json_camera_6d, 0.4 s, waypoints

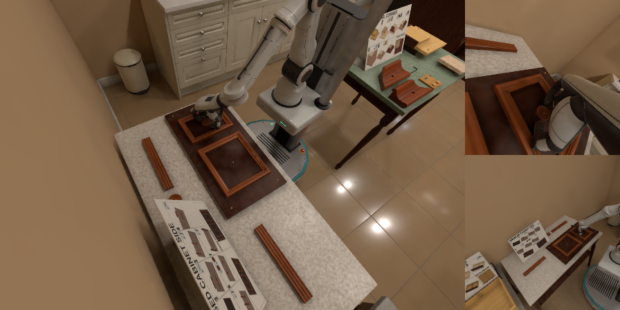R -133 -156 1077, -8 51 86, -88 -43 18, 31, tips 23 31 155, 23 102 157, 9 64 90, -14 61 80, -31 60 72. Base. Camera 873, 7 -51 -86
{"arm": {"position": [-0.133, -0.156, 1.077], "rotation": [-0.462, 0.744, -0.483, -0.884, -0.432, 0.179], "gripper": 0.031, "thumb": [0.023, 0.031, 0.155], "index": [0.023, 0.102, 0.157], "middle": [0.009, 0.064, 0.090], "ring": [-0.014, 0.061, 0.080], "little": [-0.031, 0.060, 0.072]}, "base": [0.000, 0.000, 0.000]}

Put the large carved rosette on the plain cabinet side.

{"arm": {"position": [-0.133, -0.164, 1.063], "rotation": [-0.461, 0.744, -0.483, -0.884, -0.433, 0.178], "gripper": 0.028, "thumb": [0.023, 0.032, 0.155], "index": [0.023, 0.100, 0.157], "middle": [0.009, 0.063, 0.100], "ring": [-0.014, 0.057, 0.088], "little": [-0.031, 0.056, 0.080]}, "base": [0.000, 0.000, 0.000]}
